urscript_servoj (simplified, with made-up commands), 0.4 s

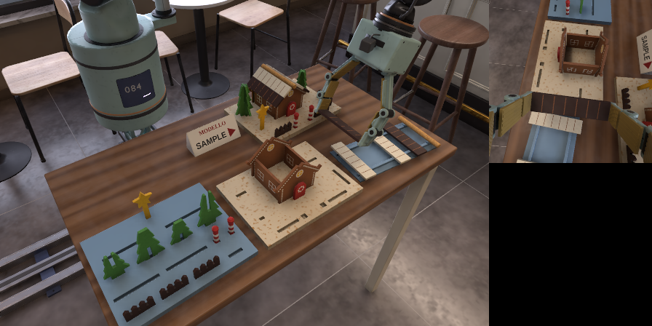R joints -28 49 83 -23 62 -47, 820 288 135, -1 -39 -92, -100 4 0, 143. Torso joints 152. Base. Camera 1289 -323 723, -59 40 -70, 57 82 -1
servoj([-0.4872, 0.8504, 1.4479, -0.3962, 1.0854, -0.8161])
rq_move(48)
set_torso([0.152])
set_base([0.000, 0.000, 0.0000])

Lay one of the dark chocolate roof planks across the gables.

servoj([-0.5001, 0.8839, 1.5226, -0.6304, 1.1883, -0.6873])
rq_move(55)
set_base([0.000, 0.000, 0.0001])
